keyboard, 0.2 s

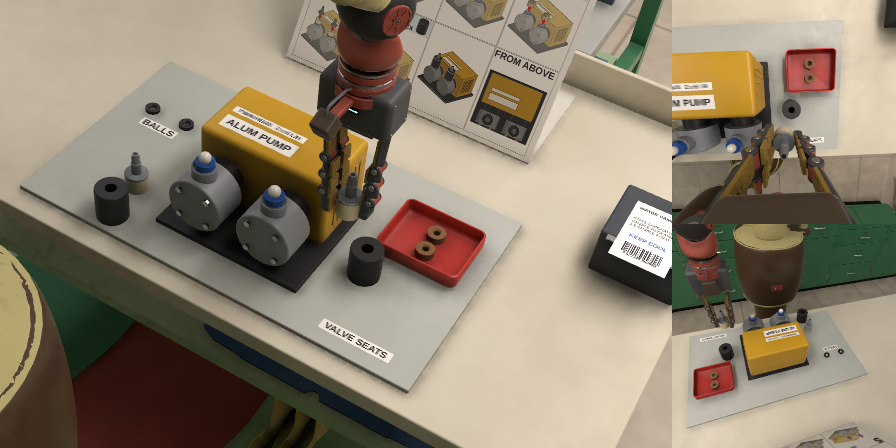R 100 917 937, 1 100 0, 86 -1 -51, 31. Camera 1880, 6 72 69, 100 -9 0

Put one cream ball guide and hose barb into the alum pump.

> a41 r18 w13 x9
